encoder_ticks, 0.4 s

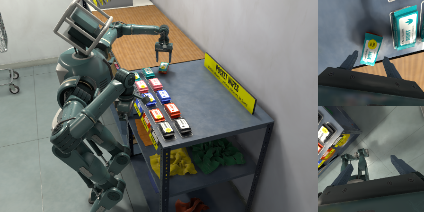R joints 142 81 -105 127 -60 114 -124, 279 -333 249, -1 0 -100, -9 -100 0, 110. L joints 96 86 -96 86 -89 89 -97, 395 551 74, 0 -1 -100, -99 13 0, 73. Torso joints 356. Base. Camera 451 -1346 1065, -4 81 -58, 100 5 1
3659,2974,851,3494,1360,3340,642,110,3138,3021,954,3027,1039,3066,946,73,356,0,0,2048

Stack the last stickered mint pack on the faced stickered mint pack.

3659,2973,851,3494,1360,3340,642,110,3134,3018,952,3021,1035,3057,942,73,356,0,0,2048
